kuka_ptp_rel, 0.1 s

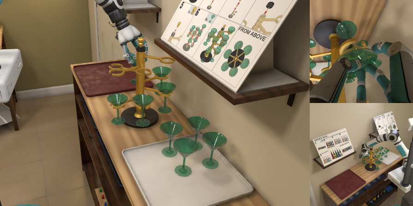R joints -29 32 98 -41 41 88, 657 203 1106, 43 -25 -87, 75 -43 50, 13, tips 0 -6 146, 44 -14 147, 11 15 147, -11 15 147, -46 -14 147. Torso joints 808. Base. Camera 417 -1045 1587, 21 85 -49, 97 -23 4

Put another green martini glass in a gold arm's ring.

PTP_REL {A1 0.02, A2 0.22, A3 0.05, A4 -0.21, A5 -0.22, A6 0.26}
GRIP(13.3)
